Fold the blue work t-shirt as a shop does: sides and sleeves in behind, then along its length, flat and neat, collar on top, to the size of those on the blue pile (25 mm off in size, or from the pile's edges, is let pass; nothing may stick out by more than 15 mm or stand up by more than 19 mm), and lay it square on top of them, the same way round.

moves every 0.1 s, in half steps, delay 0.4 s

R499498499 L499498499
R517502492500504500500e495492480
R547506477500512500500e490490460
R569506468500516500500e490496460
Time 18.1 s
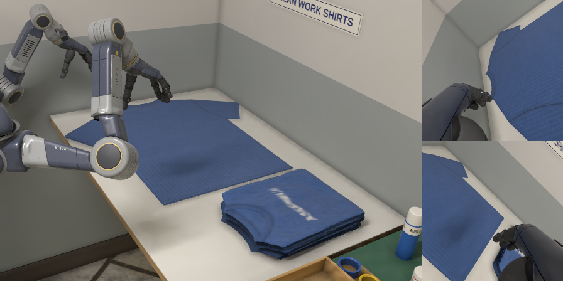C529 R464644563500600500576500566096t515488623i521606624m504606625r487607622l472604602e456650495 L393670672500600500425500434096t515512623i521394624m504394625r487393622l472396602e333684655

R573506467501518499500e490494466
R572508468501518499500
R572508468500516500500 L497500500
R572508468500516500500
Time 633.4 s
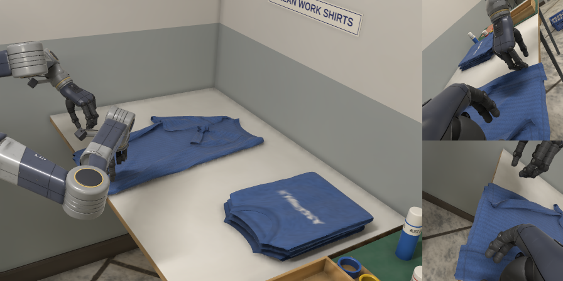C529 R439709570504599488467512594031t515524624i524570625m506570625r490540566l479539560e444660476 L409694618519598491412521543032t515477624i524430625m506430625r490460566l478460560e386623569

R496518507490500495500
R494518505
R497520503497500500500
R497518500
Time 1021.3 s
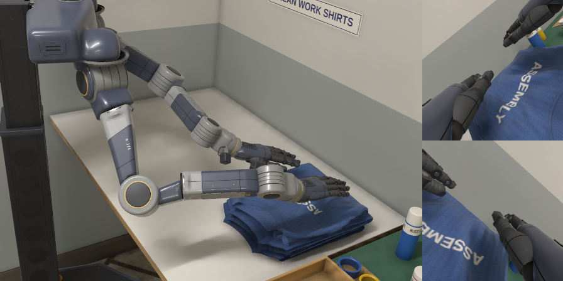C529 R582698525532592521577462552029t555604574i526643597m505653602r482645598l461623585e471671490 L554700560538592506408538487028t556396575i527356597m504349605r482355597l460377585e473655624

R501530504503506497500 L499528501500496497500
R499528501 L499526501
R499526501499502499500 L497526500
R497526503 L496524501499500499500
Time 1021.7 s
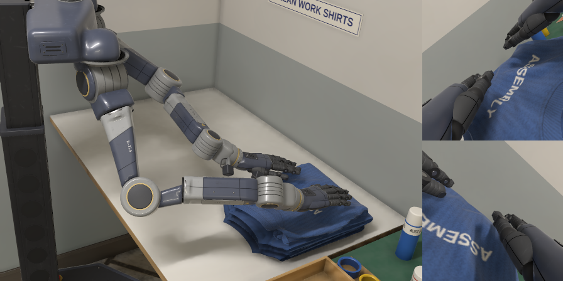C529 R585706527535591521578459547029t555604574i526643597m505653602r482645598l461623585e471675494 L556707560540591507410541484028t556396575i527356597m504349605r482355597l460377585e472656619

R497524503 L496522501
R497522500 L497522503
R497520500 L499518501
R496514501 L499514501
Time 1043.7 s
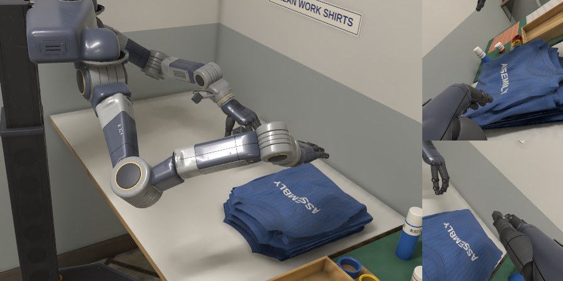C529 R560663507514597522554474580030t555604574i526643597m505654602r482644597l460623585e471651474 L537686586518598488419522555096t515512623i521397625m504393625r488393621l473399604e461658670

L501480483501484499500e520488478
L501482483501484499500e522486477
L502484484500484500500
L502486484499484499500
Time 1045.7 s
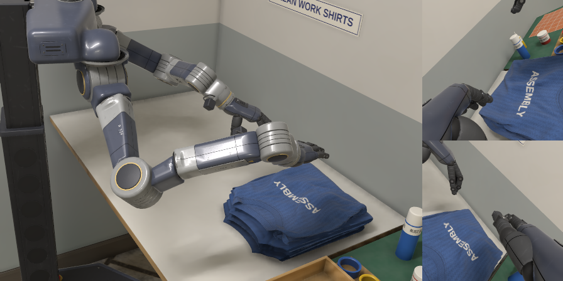C529 R560663507514597522554474580030t555604574i526643597m505654602r482644597l460623585e472651474 L541675570524597498403524510096t515512623i521397625m504393625r488393621l473399604e475652645

Lt554419469i505467479m500467487r497473487l492486490
Lt516411453i505471478m500463480r496472484l489480483
Lt488434461i503484486m500478487r497477483l490482483
Lt480464478i501494493m500489491r498488489l494490489
Lt486485489i500497496m500495494r499493492
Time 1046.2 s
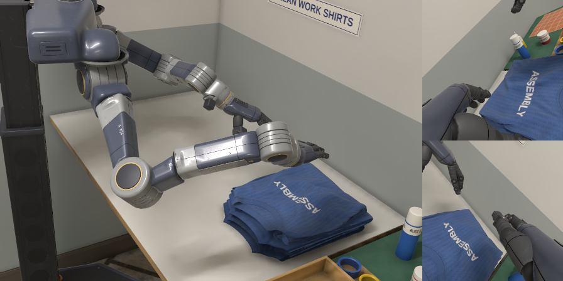C529 R560663507514597522554474580030t555604574i526643597m505654602r482644597l460623585e472651474 L541675570524597498403524510083t561479621i523381618m504380623r487385619l472396603e475652645

Lt492494497i500500499r499497496
R497502503 L500500500t495497499i501496495l499499499
R497508503501504499500 L503506497500498497500
R496516501501506499500 L507510496500496497500i501495494
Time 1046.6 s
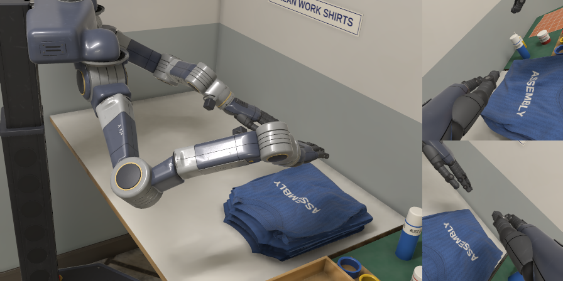C529 R560663507514597522554474580030t555604574i526643597m505654602r482644597l460623585e471651474 L541675570524597498403524510029t562400576i526361602m504351606r483357601l461378587e475652645

R497520500500506500500 L507512496500496497500
R499522501501506499500 L509512495500496497500l500500499
R497522503501506499500 L509514495500496497500t501500500
R496524501501508499500 L509516495499496496500i500497496l500500499
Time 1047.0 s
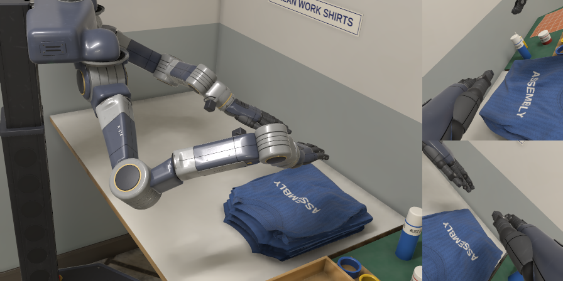C529 R560665508515596522555473579030t555604574i526643597m505654602r482644597l460623585e471652474 L542676570525597498404525509027t556396574i527360601m504347602r482355598l460377585e475652645

R497526503500510497500 L511516495499496496500
R497528503500508497500 L510518493500494497500t498499500e503496486
R497530503501508499500 L511520495500494497500t499500500l500500501
R497532503501510499500 L511520495499494496500
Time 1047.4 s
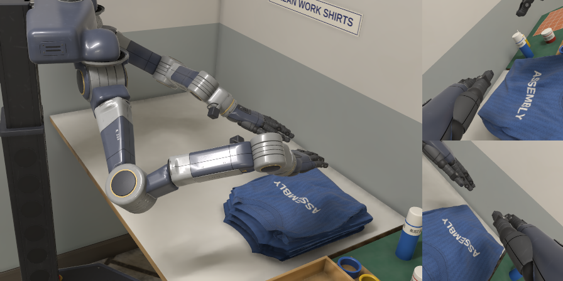C529 R560670508516596522558472576030t555604574i526643597m505654602r482644597l460623585e468656475 L545679568526596499404526506028t556396574i527360601m504347602r482355598l460377585e475653642

R498532504501510499500e481520509 L511522495499494496500t501500500
R498532504503510497500e483520511 L511524495500494494500t501500500
R497534503503510497500e483522514 L511526495500494494500
R496534504501510499500 L510528496499494496500
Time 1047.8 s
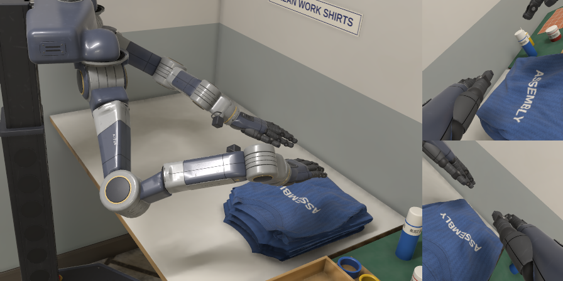C529 R560677508519596522563471572030t555604574i526643597m505654602r482644597l460623585e465662477 L548683567529596500404529502027t555396574i526360601m504347602r482355598l460377585e475653640

R498534504500510497500 L511528498499492496500t501500500
R498536504500510497500 L510528496500494494500
R498536504501510499500 L509528497502494496500t499500500
R497534506503508497500 L509530497502494496500t497499500
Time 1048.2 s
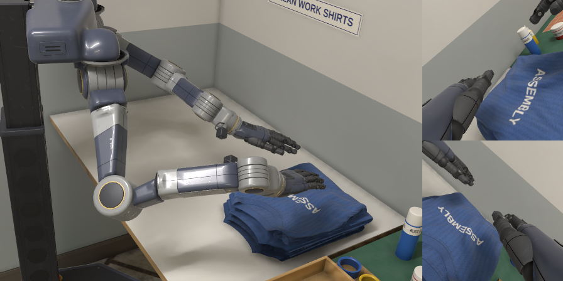C529 R561685508522595522568469566030t555604574i526643597m505654602r482644597l460623585e461667480 L551689566532595501405532497028t556396574i526359601m504347602r482355598l460377586e475654636

R498536507503506497500 L510530499500494494500t496499500
R500536506500506497500 L508532500500494494500t496499500
R500534506500506497500 L508532500499494496500t501500500
R498534507503506497500 L508532500499494496500
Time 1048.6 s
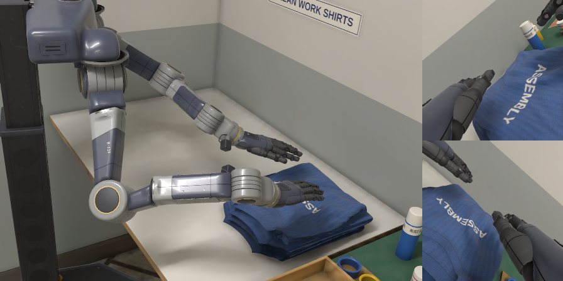C529 R561693509525594521573467560030t555604574i526643597m505654602r482644597l460623585e457672484 L554696565534594503406534492028t557397574i526359601m504347602r482355598l460377586e474656632

R498534507503506497500e491514514 L507530499500494494500
R500532506500506497500 L506530500502494496500
R498530504500506497500 L501530501500494497500
R497530503 L499528501500496497500
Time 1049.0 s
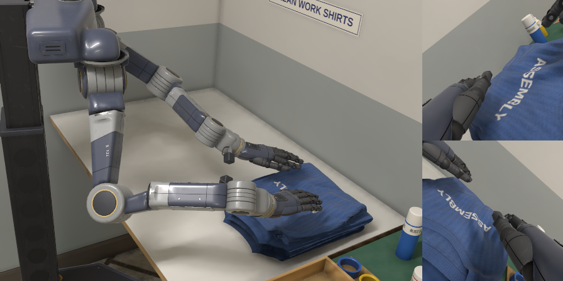C529 R561701510528594521575465557030t555604574i526643597m505654602r482644597l460623585e455677489 L557703565537593505408537488027t554396574i526359601m504347602r482355598l460377586e472657628

R497528503501502499500 L499526501500498497500
R499526501 L499524501
R499526501 L497522503
R499524501 L496520501
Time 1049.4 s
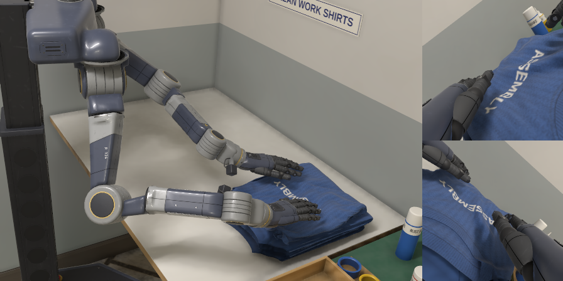C529 R562709511530593521576463553030t555604574i526643597m505654602r482644597l460623585e452680492 L558710564539592507410540484028t556396574i526359601m504347602r482355598l460377586e471658623

R497522503 L497518500
R496518501 L499516501
R497516500 L497514503i500501500
R499512501 L496512501i500497496
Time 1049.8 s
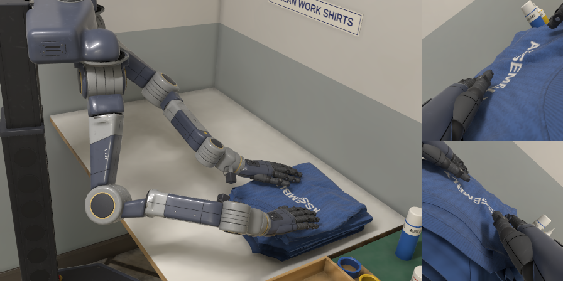C529 R562715511531593522576462552030t555604574i526643597m505654602r482644597l460623585e452682495 L559716565540591507410541484028t556396574i526359601m504347602r482355598l460377586e470660620

hold
R496498501 L497500503i501495494
R494498500 L497498506i500499498e504494502
R493498501500502500500 L496498507i501499497
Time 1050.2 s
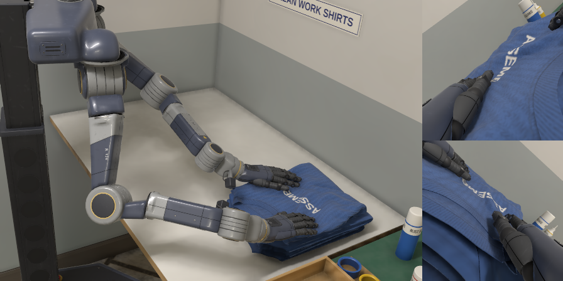C529 R562719511531593522576462552030t555604574i526643597m505654602r482644597l460623585e452683497 L559720564540591507410541484027t556396574i526360602m504347602r482355598l460377585e469660618

R491498503 L496498507i500499497
R491498503 L496500507i501495492
R493498501 L497498506i500498495
R493498501 L496498507500502500500i500497494
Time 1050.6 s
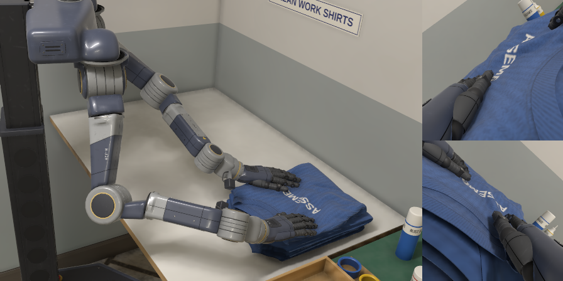C529 R561720511531593522577462552030t555604574i526643597m505654601r482644597l460623585e452683497 L558720565540591507410541484028t556396574i526359600m504347601r482355597l460377585e469660618

R493498501 L496498507i500498494
R491498503500502500500 L496498507i500499499
R491498503 L496498504
R493498501 L497498506i500500502
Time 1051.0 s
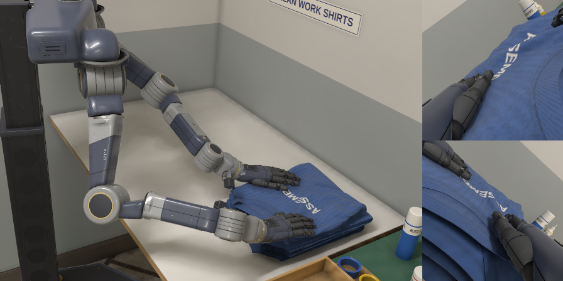C529 R560720511531593521577462551030t555604574i526643597m505654601r482644597l460623585e450683498 L558720566540591507410541484029t556396574i527357597m504347601r482355597l460377585e469660619

R493498501 L496498507i499501503
R491498503 L496500507
R491498503 L496500507500502500500
R493498501500502500500e494500497 L496498507i500500499
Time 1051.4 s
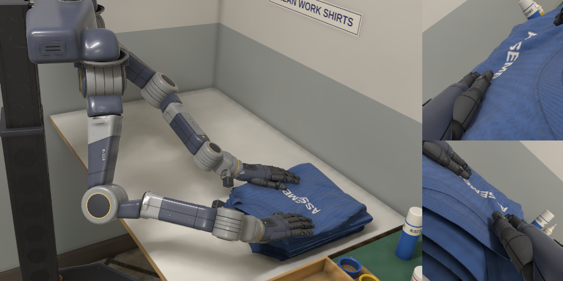C529 R559719511531593521577462551030t555604574i526644597m505654601r482644597l460623585e449684499 L558720567540591507410541485030t556396574i527355594m504347601r482355597l460377585e469661621

R493498501 L496498507
R493498501
R491498503i501500501 L496498507i500499498
R491498503 L496498507
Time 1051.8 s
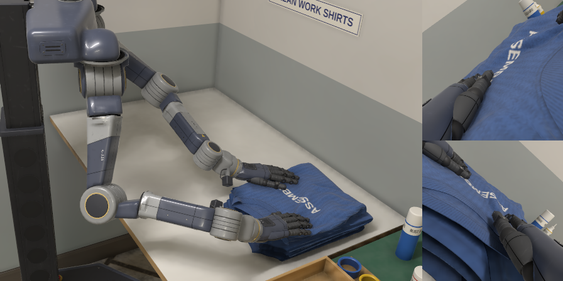C529 R558720511531593521578462551030t555604574i526644596m505654601r482644597l460623585e448685500 L557720568540591507410541486029t556396574i527356596m504347601r483355597l460377585e469662623

R493498501497502500500 L496500507
R493498501i501500500 L496498507500502500500i500498496
R491500503500500500500i500501499 L496498507i500497495
Li500497495
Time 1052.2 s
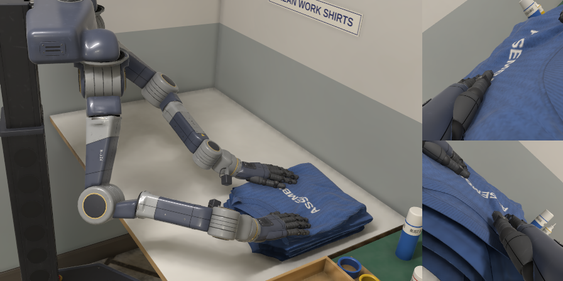C529 R556719511532593521578462550030t555604574i527644596m505654601r482644597l460623585e446685500 L557720569540591507410541486028t556396574i527358599m504347601r483355597l460377585e469662625

Ri500500499 Li500497494
Li501497494
Li501496492
Ri500501498
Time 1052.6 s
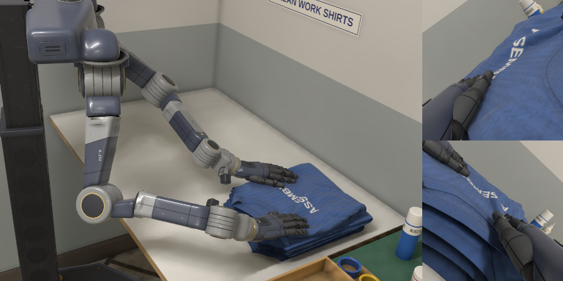C529 R556720512532593520578462550030t555604574i527645596m505654601r482644597l460623585e445686501 L556720570540591507410541487029t556396574i527357598m504347601r483355597l460377585e469663627

Ri500501498 Li500499499
Ri500501497 Li499502504
Ri500501497 Li499504506r499500501
R496500501499500501500i500502495 L497500503499500501500i500503503
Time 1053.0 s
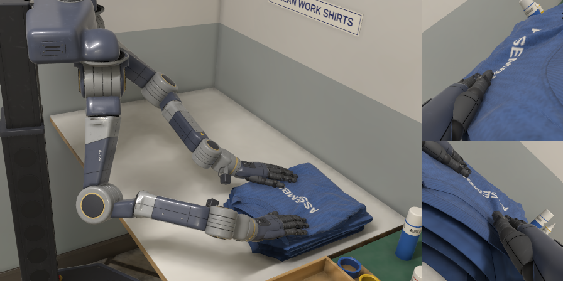C529 R556720512532593520578462550030t555604574i527643598m505654601r482644597l460623585e445686501 L556720570540591507410541487030t556396574i527354593m504347601r483355597l460377585e469663627

R496502501i500503494 L496502501498500504500i500499499
R497504500499500501500i500503493 L496506501i500499498r499500500
R499508501i500501497 L499508501i500498497r499500499
R499508501m500499501r500500501 L499510501i500499498
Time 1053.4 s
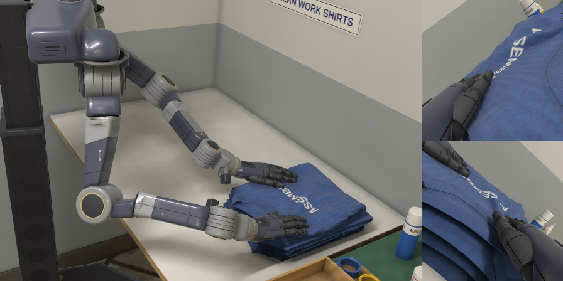C529 R555720512532593520578463550029t555604574i527643598m505654601r482644597l460623585e445686501 L556720570540591506410541487029t556396574i527357598m504347601r482354597l460377585e469663627

R497508503i500501501m500498502 L497508503i500501500r500501500
Ri500501502m500497503 L497506503i500502502m500501502r500502502
R499504501500500503500i500499504m500497504 Li500503503r500503503
R499504501i500494507r500498503 Lm500502503
